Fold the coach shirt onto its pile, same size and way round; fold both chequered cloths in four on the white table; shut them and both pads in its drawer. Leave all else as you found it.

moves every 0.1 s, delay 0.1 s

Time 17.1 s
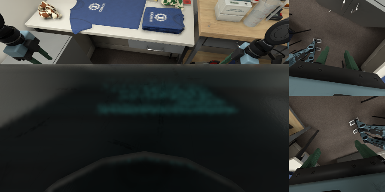C569 R600605323486599499472495404110e643549256 L380598330500600500500500600049e358535256 E500569

R487494509501489496500e494499518
R488494508501490496500e494499517
R489493507501491496500e495498515
R490494507501492496500e495497514
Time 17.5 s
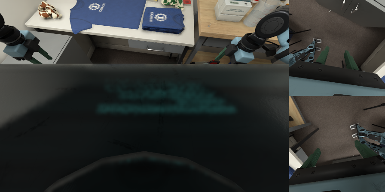C569 R595602327492600499487498401110e640549263 L380598330500600500500500600049e358535256 E500569

R492493506501493496500e495496512
R493493506501494497500e496496511
R495495505501495497500e496497510
R496497503500496497500e497498508
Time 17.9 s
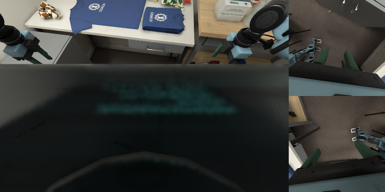C569 R592600329497600499496499400110e639547268 L380599329500600500500500600049e358535255 E500569

R497495503501497498500e497496505
R497498502500497498500
R498498502
hold
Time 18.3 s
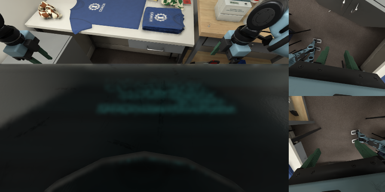C569 R590599330500600500500500400110e638546270 L380598330500600500500500600049e358535256 E500569

hold
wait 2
E500497
E500481
E500451
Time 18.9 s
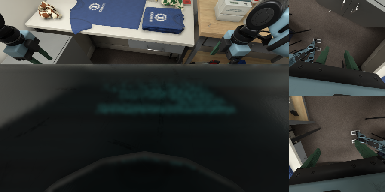C569 R590599330500600500500500400110e637546270 L380598330500600500500500600049e358535256 E500569

E500421
E500403
E500408
E500433
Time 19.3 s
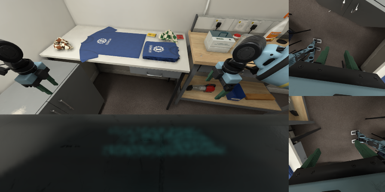C550 R590605325500600500500500400110e637552265 L380604325500600500500500600049e358541251 E500550

hold
hold
hold
hold
